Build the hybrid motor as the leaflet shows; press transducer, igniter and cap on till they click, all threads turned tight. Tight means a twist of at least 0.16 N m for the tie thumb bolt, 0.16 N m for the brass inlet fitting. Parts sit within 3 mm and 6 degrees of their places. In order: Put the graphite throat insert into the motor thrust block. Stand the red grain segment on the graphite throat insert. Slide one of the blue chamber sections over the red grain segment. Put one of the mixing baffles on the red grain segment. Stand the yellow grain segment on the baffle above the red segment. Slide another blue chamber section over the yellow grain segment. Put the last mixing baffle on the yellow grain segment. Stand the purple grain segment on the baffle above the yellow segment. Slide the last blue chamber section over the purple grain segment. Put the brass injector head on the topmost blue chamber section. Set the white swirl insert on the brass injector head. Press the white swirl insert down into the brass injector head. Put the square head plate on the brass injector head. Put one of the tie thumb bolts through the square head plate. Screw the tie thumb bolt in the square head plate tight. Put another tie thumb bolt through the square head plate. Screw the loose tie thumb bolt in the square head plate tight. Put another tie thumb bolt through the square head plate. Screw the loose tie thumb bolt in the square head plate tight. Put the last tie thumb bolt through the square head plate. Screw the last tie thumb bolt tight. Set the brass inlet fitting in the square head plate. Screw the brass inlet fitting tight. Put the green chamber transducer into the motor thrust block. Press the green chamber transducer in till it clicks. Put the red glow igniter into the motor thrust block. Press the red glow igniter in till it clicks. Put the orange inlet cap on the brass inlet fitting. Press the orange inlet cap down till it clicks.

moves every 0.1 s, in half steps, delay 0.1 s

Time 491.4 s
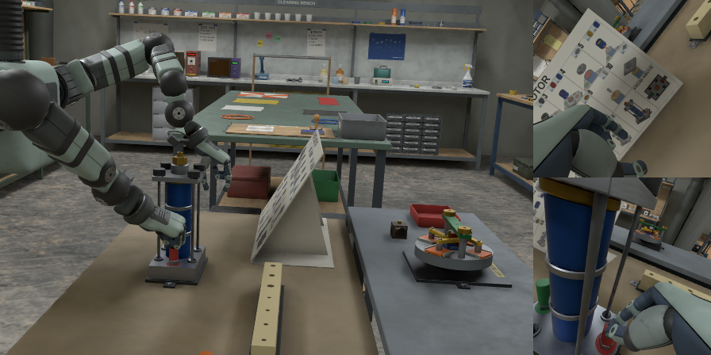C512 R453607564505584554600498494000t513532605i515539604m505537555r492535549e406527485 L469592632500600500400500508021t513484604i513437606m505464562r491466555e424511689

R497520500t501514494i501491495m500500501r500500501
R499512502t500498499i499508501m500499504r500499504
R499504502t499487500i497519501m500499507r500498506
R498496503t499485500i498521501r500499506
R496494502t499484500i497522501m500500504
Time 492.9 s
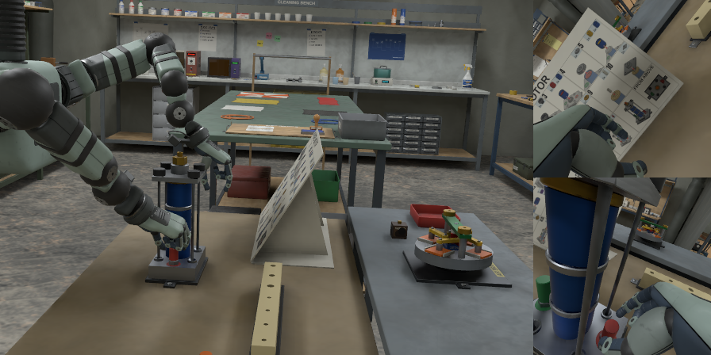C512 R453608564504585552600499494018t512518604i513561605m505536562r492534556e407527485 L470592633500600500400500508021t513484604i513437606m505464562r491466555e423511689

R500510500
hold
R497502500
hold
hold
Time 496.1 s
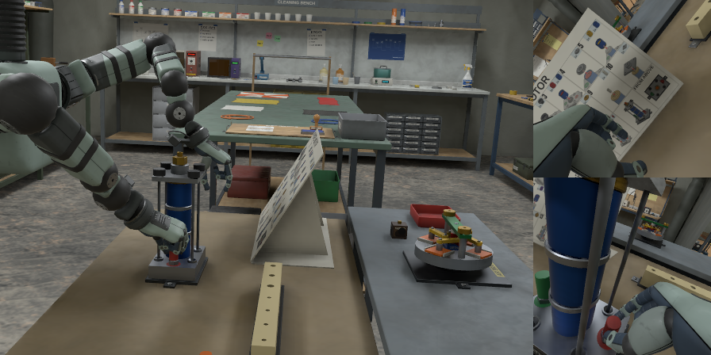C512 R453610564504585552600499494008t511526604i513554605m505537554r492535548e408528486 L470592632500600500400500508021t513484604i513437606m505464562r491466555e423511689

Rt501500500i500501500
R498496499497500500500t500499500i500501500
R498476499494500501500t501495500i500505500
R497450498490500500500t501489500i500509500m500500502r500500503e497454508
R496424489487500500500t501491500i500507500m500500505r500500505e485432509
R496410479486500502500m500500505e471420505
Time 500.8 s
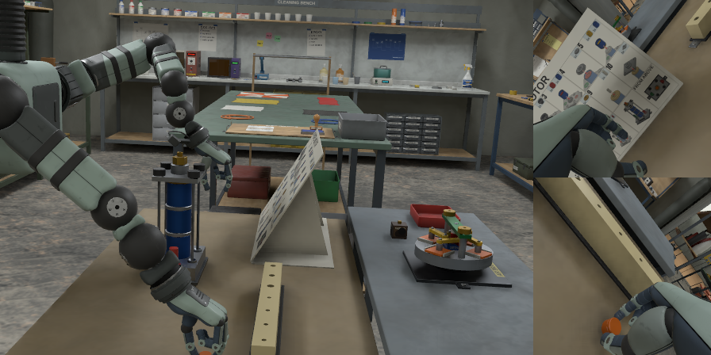C512 R478624479500600500600500494010t513523604i513555605m505536562r492534555e399529480 L470592632500600500400500508021t513484604i513437606m505464562r491466555e423511689

Rt500502499i500497499
Rt500507498i501493498m500500499r500500499
Rt501512496i502489496m500500497r500500497
Rt501513496i502489496
Rt501513496i502488496m500500497
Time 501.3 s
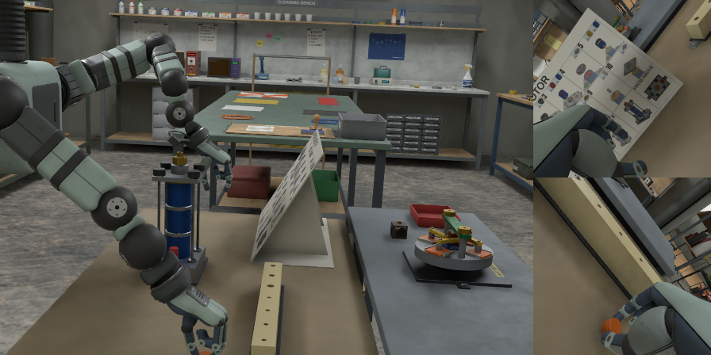C512 R478624479500600500600500494008t513524604i513552605m506536561r492534554e399529480 L470592632500600500400500508021t513484604i513437606m505464562r491466555e423511689

Ri502488496m500500497r500500498
Rr500500498
Rt501512497m500500497r500500498
R498494503
R497476508m500500497r500500498
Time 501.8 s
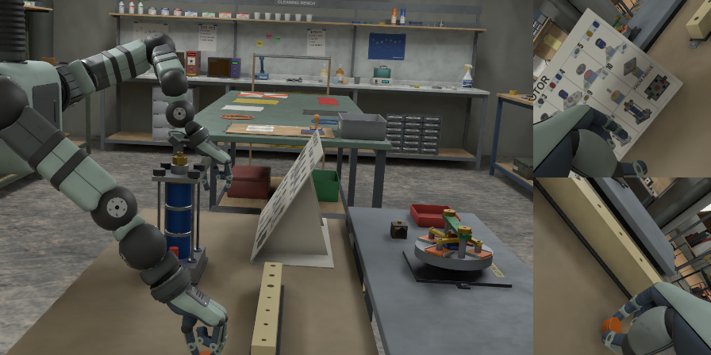C512 R478624479500600500600500494007t513525604i513552605m506537556r492534551e399529480 L470592632500600500400500508021t513484604i513437606m505464562r491466555e423511689

R493454515
R489432537e476470491
R482422558499500502500m500501498r500501498
R480420571
R478426577
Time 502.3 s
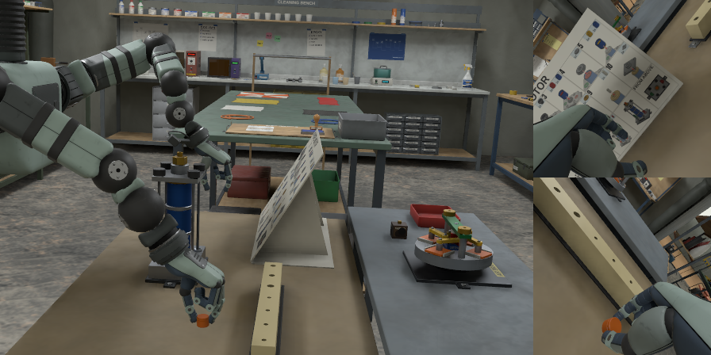C512 R476609488500600500600500494007t513525604i513552605m506537553r492535548e394522478 L469592632500600500400500508021t513484604i513437606m505464562r491466555e423511689

R479430581
R479432581r500501499
R478434582
R477436584
R476436585
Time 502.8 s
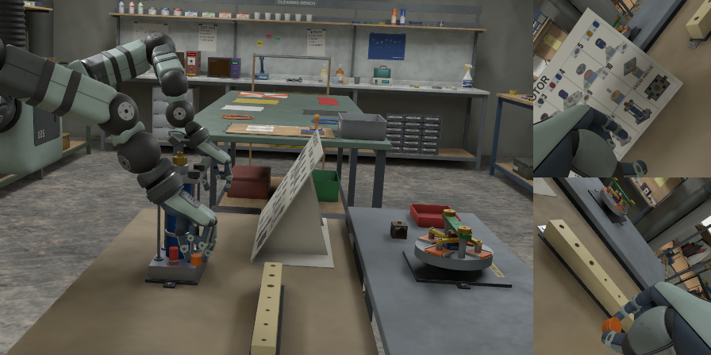C512 R471593507500600500600500495007t513525604i513552605m506538552r492536547e392511480 L470592632500600500400500508021t513484604i513437606m505464562r491466555e423511689

R476438585e517454534
R477440587
R477442587
R477442587
R476442588
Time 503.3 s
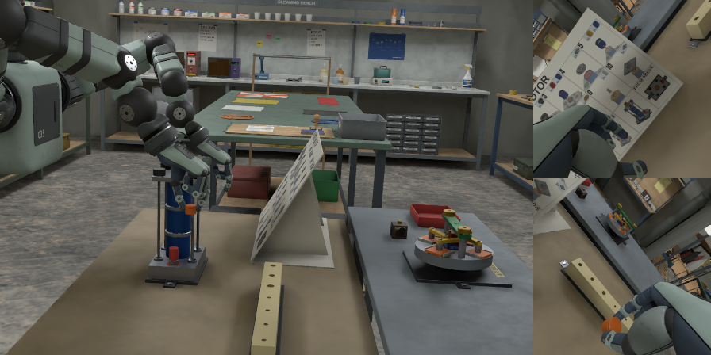C512 R465576532500600500600500495007t513525604i513552605m506538552r492536546e395498490 L470592632500600500400500508021t513484604i513437606m505464562r491466555e423511689

R475444590
R475446590
R475448590
R476450591e508460570
R475452593
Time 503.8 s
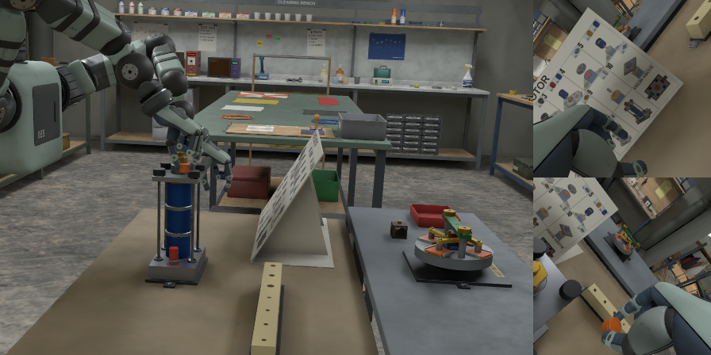C512 R460563553500600500600500495007t513525604i513552605m506538552r492536546e398483508 L470592633500600500400500508021t513484604i513437606m505464562r491466555e423511689

R475458593
R477468584
R480480571
R484498549
R490510528
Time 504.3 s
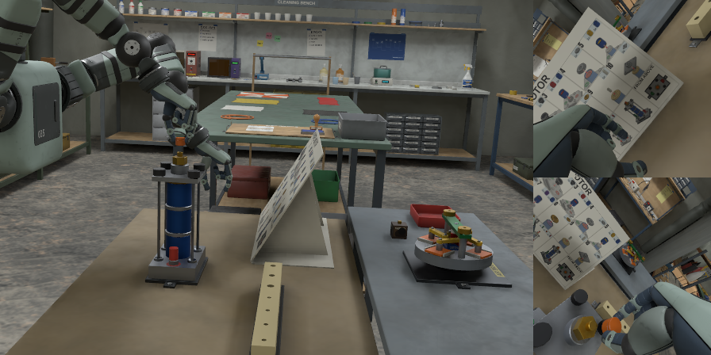C512 R454553577500600500600500495007t513525604i513552605m506538552r492536546e398475527 L469592633500600500400500508021t513484604i513437606m505464562r491466555e423511689

R495510509
R497504500
hold
hold
hold
hold
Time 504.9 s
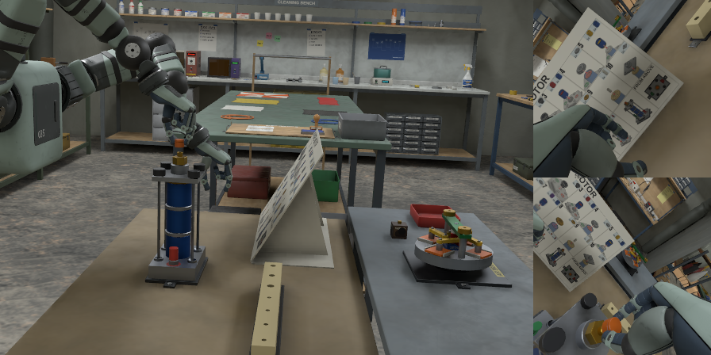C512 R454555580500600500600500495007t513525604i513552605m506538552r492536546e399475530 L470592633500600500400500508021t513484604i513437606m505464562r491466555e423511689

R498500496
R499500494
hold
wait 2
R498502499
R498506499502500501500
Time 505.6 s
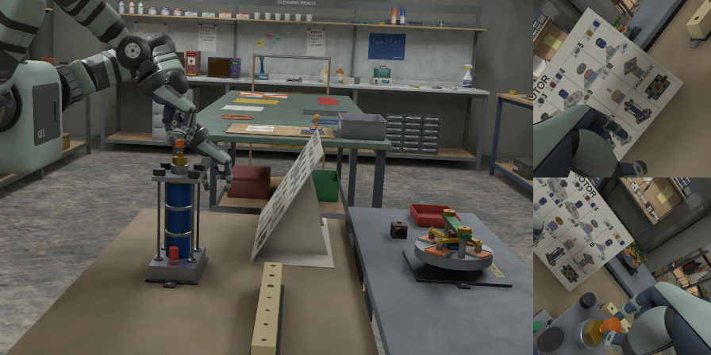C512 R454555579500600500600500495007t513525604i513552605m506538552r492536546e399475530 L470592633500600500400500508021t513484604i513437606m505464562r491466555e423511689

R500508497
R500508497
R498510499
R497510500
R497508500
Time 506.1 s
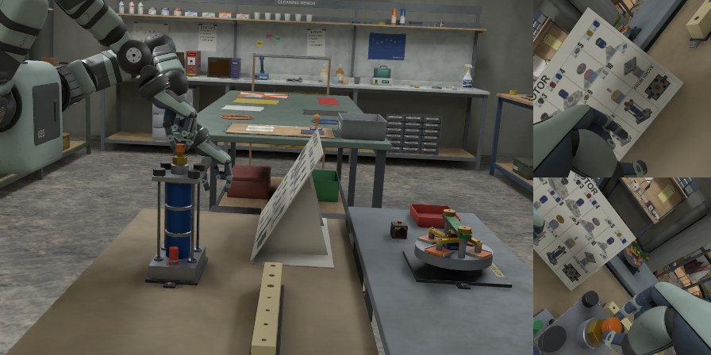C512 R454557579499600501600501495007t513525604i513552605m506538552r492536546e400476530 L470592633500600500400500508021t513484604i513437606m505464562r491466555e423511689

R497508498
R497508498
R498506499
R498504499
hold
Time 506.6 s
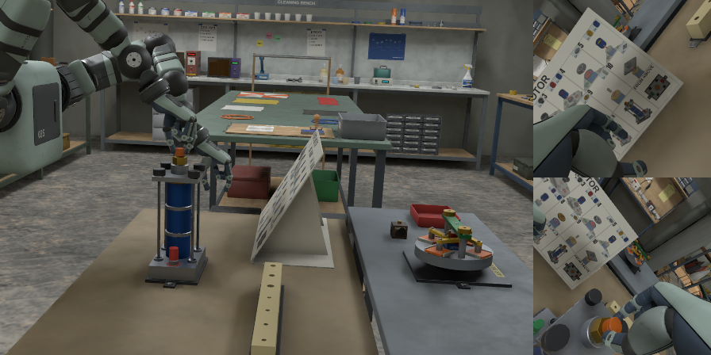C512 R454559579499600501600501495007t513525604i513552605m506538552r492536546e402476530 L470592633500600500400500508021t513484604i513437606m505464562r491466555e423511689

hold
Rt501506498i501494498
R498498499t500499500i500499500
Ri500501500
R496496499
R496488499t500499500i500501500
R497480498i500501500
R498480499t500495500i500505500
R498484499t500495500i500506500m500499504r500499504
